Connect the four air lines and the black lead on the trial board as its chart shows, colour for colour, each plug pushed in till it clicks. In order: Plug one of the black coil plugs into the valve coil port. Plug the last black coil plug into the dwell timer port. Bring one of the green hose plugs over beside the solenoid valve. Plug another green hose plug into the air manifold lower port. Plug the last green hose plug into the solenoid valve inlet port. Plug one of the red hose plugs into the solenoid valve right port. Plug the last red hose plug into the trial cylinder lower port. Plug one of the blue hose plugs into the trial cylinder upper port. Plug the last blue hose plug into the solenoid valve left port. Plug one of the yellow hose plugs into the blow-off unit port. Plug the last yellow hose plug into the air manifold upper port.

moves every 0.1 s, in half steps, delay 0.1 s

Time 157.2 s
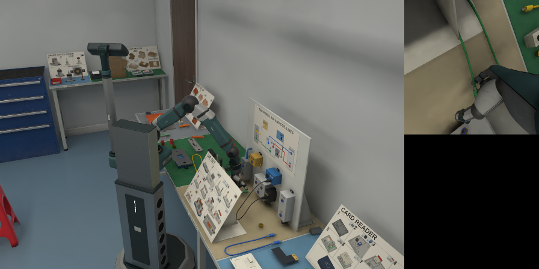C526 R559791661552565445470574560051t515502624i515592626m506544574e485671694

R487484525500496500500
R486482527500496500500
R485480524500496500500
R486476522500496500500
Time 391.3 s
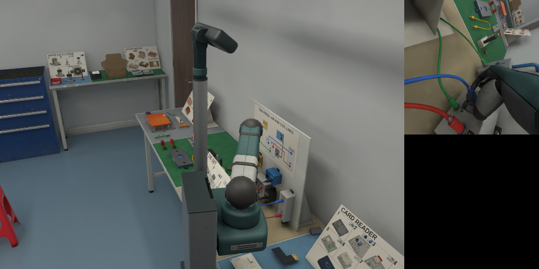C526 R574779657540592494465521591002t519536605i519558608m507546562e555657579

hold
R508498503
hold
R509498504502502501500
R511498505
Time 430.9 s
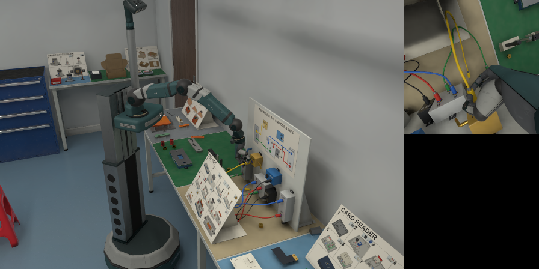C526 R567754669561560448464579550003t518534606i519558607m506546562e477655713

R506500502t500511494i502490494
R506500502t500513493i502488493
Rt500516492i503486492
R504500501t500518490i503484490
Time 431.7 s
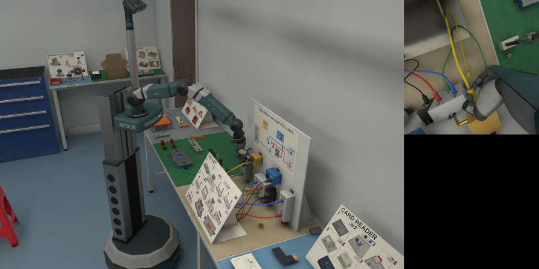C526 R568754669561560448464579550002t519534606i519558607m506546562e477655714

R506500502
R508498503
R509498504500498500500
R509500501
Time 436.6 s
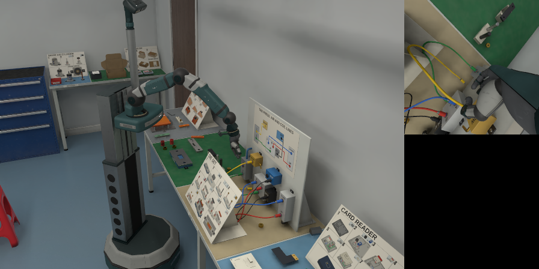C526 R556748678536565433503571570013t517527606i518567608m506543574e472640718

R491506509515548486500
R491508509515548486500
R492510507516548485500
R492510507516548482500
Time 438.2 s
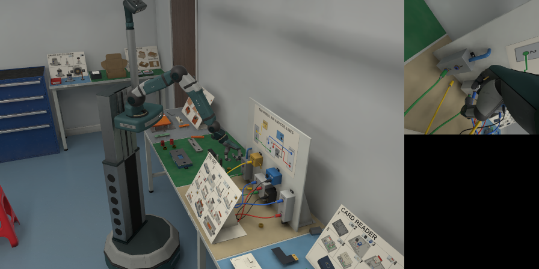C526 R547759684504593463600498507013t517527606i518567608m506543574e470637716

R494534505527536473500
R499544504530536475500
R506560502531536478500
R519574491530532480500
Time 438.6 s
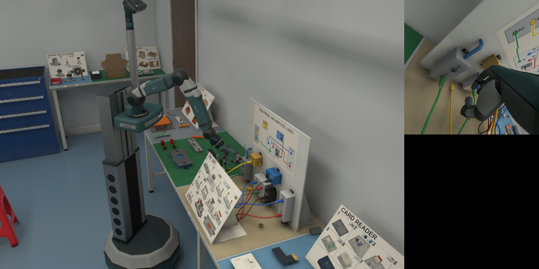C526 R547768686514597481596481477013t517527606i518567608m506543574e473645714

R535584476525528483500
R542580463522526487500
R536566462528530486500
R526546467532534484500
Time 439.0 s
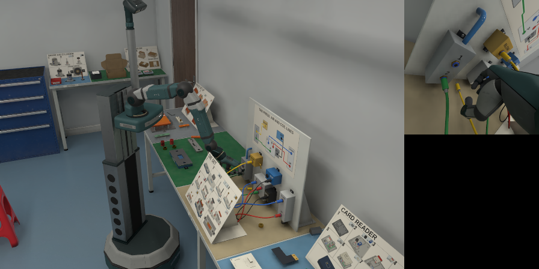C526 R554785681523597496585478453013t517527606i518567608m506543574e478664709

R518532476533536482500
R513526479534536480500
R510522480535536483500
R509520481535534483500
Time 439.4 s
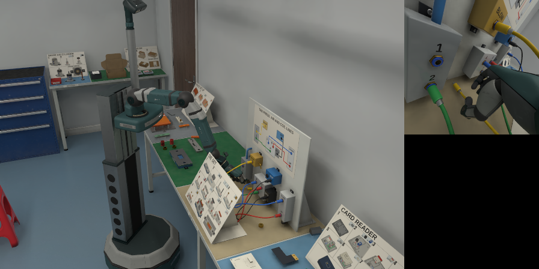C526 R559792676537592513566483427013t517527606i518567608m506543574e478673707

R505516486530530482500
R503514490525526486500
R503510490521520488500
R500508493515514493500
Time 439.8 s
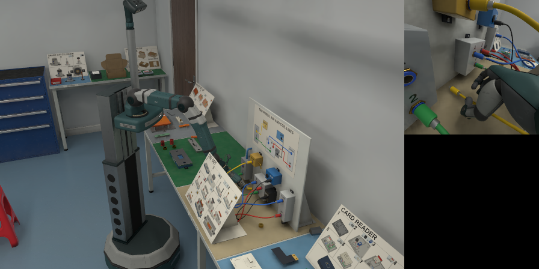C526 R561795674551583523548495412013t517527606i518567608m506543574e478679706

R501502496508508496500
hold
hold
R510508503
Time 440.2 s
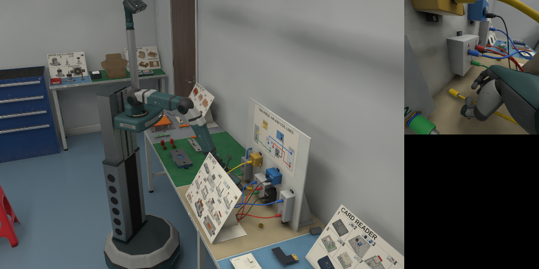C526 R561795674554580524543498410013t517527606i518567608m506543574e478679706

R521516508501498498500
R529522511503498500500
R532522514503498500500
R531522515501498498500
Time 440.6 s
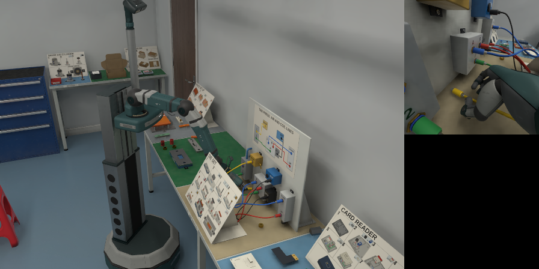C526 R566799675554580526544499410013t517527606i518567608m506543574e479686708

R528520513501498498500
R521514508500498500500
R515508506
R506506505
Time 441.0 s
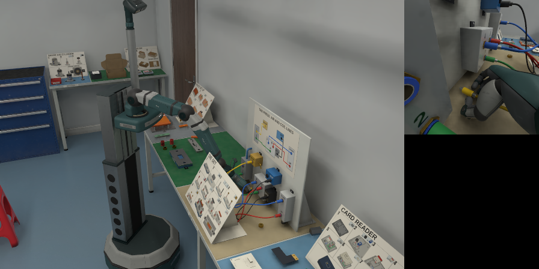C526 R571802678554580528546500411013t517527606i518567608m506543574e479693710

hold
hold
R500500500500500500500
Rt500505500i500495500
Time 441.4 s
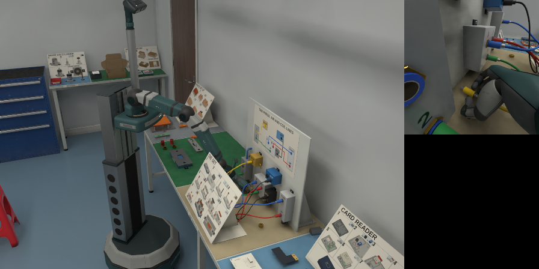C526 R572803678554579528546500411013t517527606i518567608m506543574e479693710

R500502500
R500504500t500504500i500495500
Rt500502500i500495500
Ri501495500
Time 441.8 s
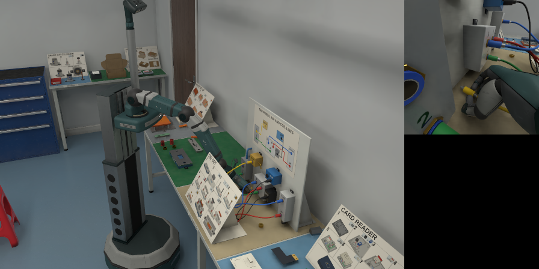C526 R572803678554579528546500411006t517532606i518562608m506543574e479694710

Ri500497500
Rt501502498i501495497m500500499
Rt501508495i502491494m500500497
Rt502513493i503487491
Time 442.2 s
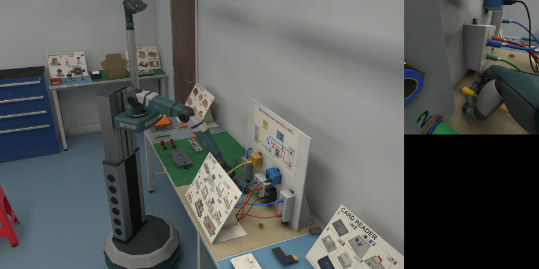C526 R572803678554579528546500411004t518532606i518559608m506543574e479694710

Rt501514493i503486492m500500497
Rm500500497
Rm500500497
Ri503486492m500500497
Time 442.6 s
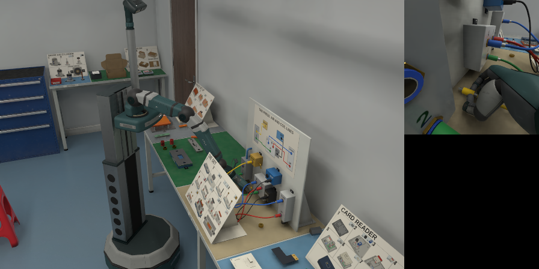C526 R572803678554579528546500411002t518534605i518558608m506544571e479694710

Rt502513494m500500497
hold
Ri503485491m500500497
hold
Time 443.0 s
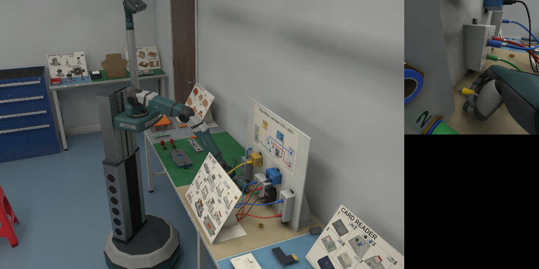C526 R572803678554579528546500411002t517534605i518558608m506544568e479694710

Rt502513493m500500497
hold
Rm500501497
hold
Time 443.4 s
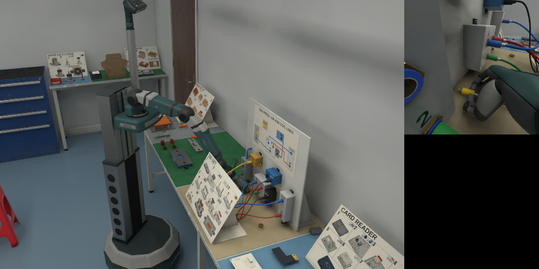C526 R572803678554579528546500411002t517534606i519558609m506545563e479694710

R496496499t503519489i504480486
R488488496501502498500t503521487i504478484
R478476493504506498500t503522487
R473460493508510496500
R472446497512512494500
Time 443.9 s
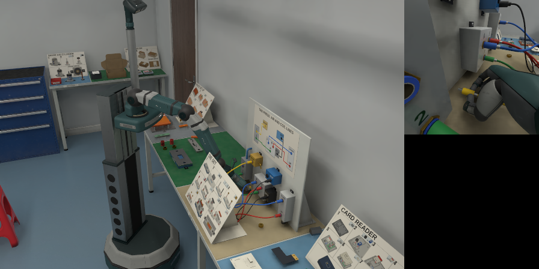C526 R569800677556578528543501410002t517534606i518558609m506545563e479686708

R474438501515514493500
R471436509515514496500
R466440520511508498500
R465448531509502504500
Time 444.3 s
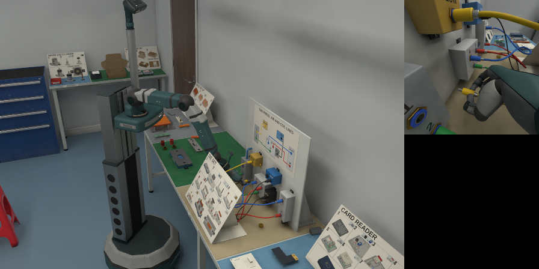C526 R563786678562573529534509406002t517535606i518558609m506545563e478669708

R466456540509498514500
R473464544512496524500
R481472546513496527500
R487480545512496524500
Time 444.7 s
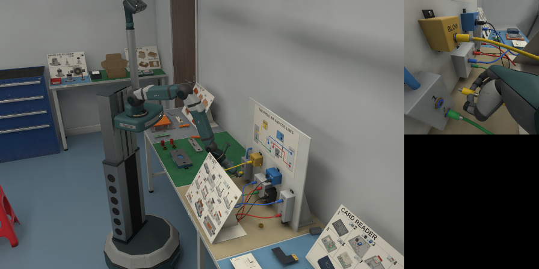C526 R555778686553577535533519408002t517535606i518558609m506545563e477655712

R491486540509496519500
R496490526505496511500
R499494514502498504500
hold
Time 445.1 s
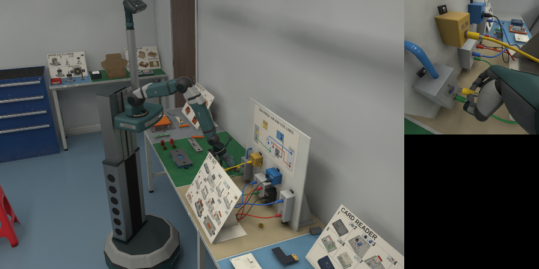C526 R553775693544580540533528410002t517535606i518558609m506545563e476651714

hold
hold
R502500504501500496500
R504500508499502492500
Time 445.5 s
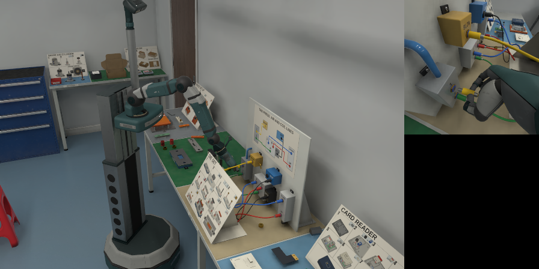C526 R554775694545580541533528410002t517535606i518558609m506545563e476651715

R506500509500502493500
R507500508
R506500505
R506500502
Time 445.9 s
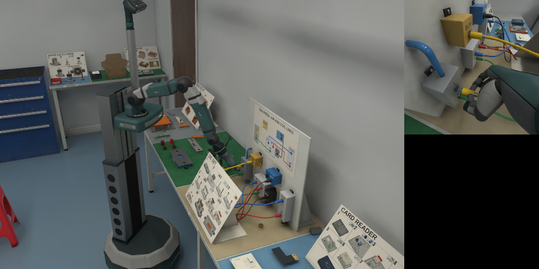C526 R555775696548578541533527410002t517535606i518558609m506545563e477651715

R504500501
R506500502500500500500
R505500504
R506498505
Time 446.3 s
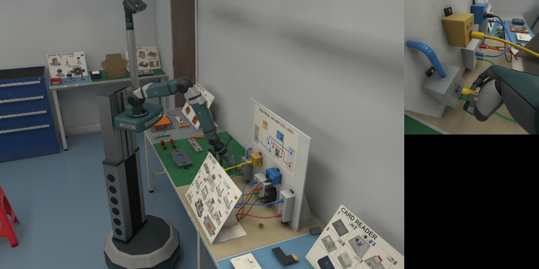C526 R556775696547578541533527410002t517535606i518558609m506545563e477652716

hold
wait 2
R506498505
R508498506500498500500
R510498507
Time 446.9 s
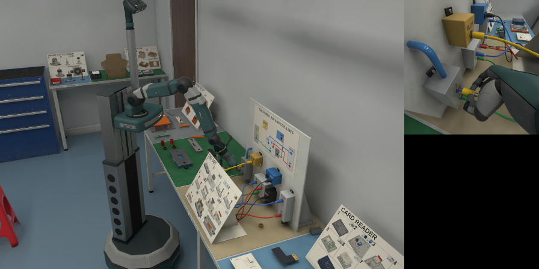C526 R556775696547578541533527410002t517535606i518558609m506545563e477652716

R511498505i506477483
R508500506498498499500
R509498504
hold
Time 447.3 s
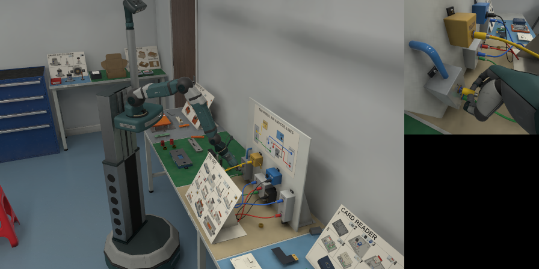C526 R557775696547578541534527410002t517535606i518558609m506545563e478653716

hold
R510498507
R511496508
R512496507
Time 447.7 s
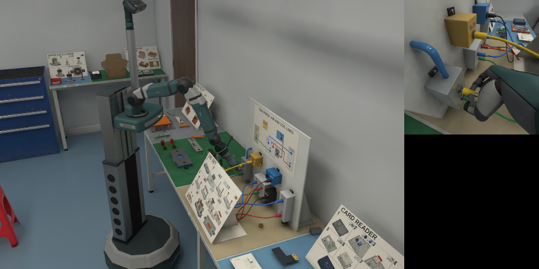C526 R557775696547578541534527410002t516535606i518559609m506545563e478653716

R515496506
R517496507
R517496510498498499500
R520496510
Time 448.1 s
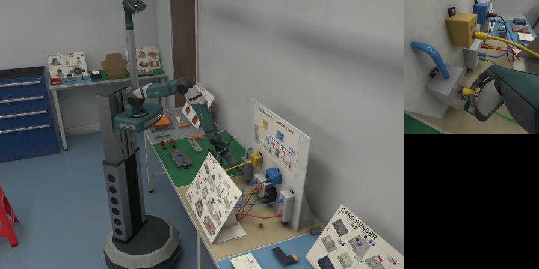C526 R558775696547578542534528410002t515535605i518559609m506545563e478653716

R520498510
R514496508
hold
R510496507
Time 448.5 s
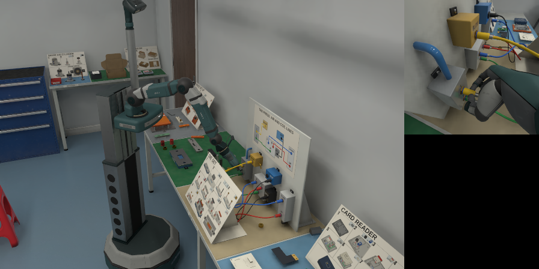C526 R559775697547578542534528410002t515535605i518559609m506545563e478653717

R507496508
R502498507
R500498507
R501498506
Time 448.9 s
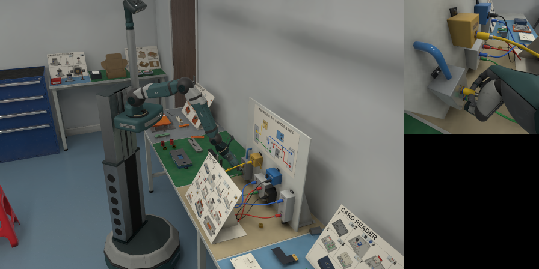C526 R559775697548578542534527410002t516536605i518559609m506545563e478653717

R501498506
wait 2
R500500503500500500500
hold
R500498503
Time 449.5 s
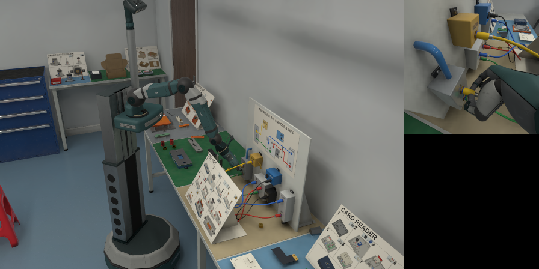C526 R558775697548578541534527410002t516536605i518559609m506545563e478653716

hold
R500500500500500500500
hold
hold
hold
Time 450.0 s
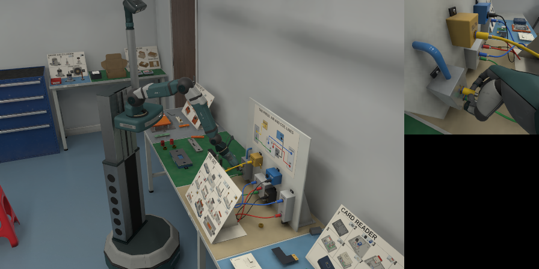C526 R558775697548578541533527410002t516535606i518559609m506545563e478653716

R500500500
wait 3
Rt503517490i504481487
R500498503t501507497i502492496
R501498506499498502500t500499500i500501500
R502498507t500496501i499503500
R504498505498498499500t500494501i499504499
R502500504t499484501i498515498m500499505
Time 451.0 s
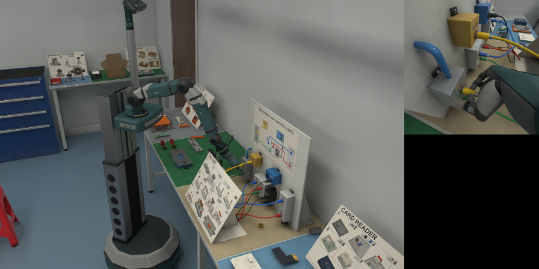C526 R559775697547578542534527410005t516533606i518562610m506545563e478653717

Rt498482507i497528506m500499506
Rt499480514i498534515m500500506
Rt501480516i499520515m500500506
Rt503486511i501505508m500500505
